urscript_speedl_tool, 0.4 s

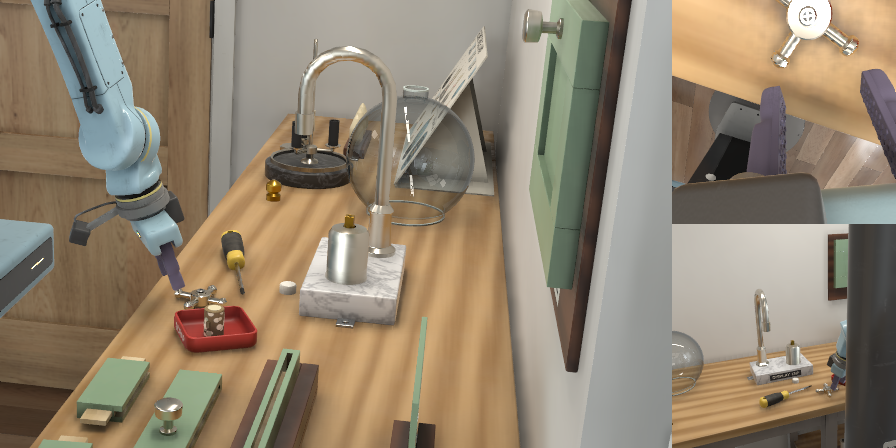R -198 525 1354, 30 95 13, 40 0 -91, 44. Base. Camera 1415, 2 32 95, 100 -6 0

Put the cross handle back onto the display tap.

speedl(in_tool([0.038, 0.006, 0.039, 0.01, 0.00, -0.02]), a=5)
rq_move(98)
set_base([0.000, 0.000, 0.000])
